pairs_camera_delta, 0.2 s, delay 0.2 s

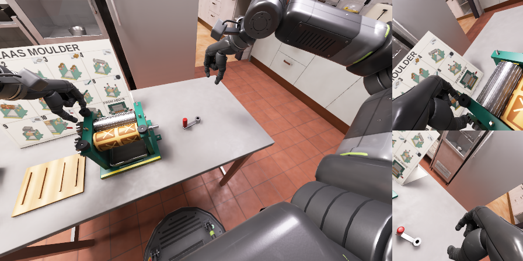R 58 -190 465, -6 60 80, -55 -69 48, 21, tips 15 22 124, 15 72 125, 6 44 74, -10 40 66, -21 39 59. L -359 -55 398, -6 60 80, -4 80 -60, 20, tips 15 -22 124, 15 -71 125, 7 -43 74, -10 -40 66, -21 -39 59. Base. Camera 1265, 6 -60 -80

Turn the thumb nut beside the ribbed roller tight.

R: position x=+2 y=+0 z=+0 rotation rx=+0.1 ry=+0.0 rz=+0.0 grip=-1 thumb thumb_x=+0 thumb_y=+0 thumb_z=+1 index index_x=+0 index_y=+0 index_z=+0 middle middle_x=+0 middle_y=+0 middle_z=+0 ring ring_x=+0 ring_y=+0 ring_z=+0 little little_x=+0 little_y=+0 little_z=+0 | L: position x=+29 y=-12 z=+9 rotation rx=+0.0 ry=-0.1 rz=+0.2 grip=-1 thumb thumb_x=+0 thumb_y=-1 thumb_z=+0 index index_x=+0 index_y=+1 index_z=+0 middle middle_x=+0 middle_y=+0 middle_z=+0 ring ring_x=+0 ring_y=+0 ring_z=+0 little little_x=+0 little_y=+0 little_z=+0 | base forward=+0 left=+0 turn_left=+0.0
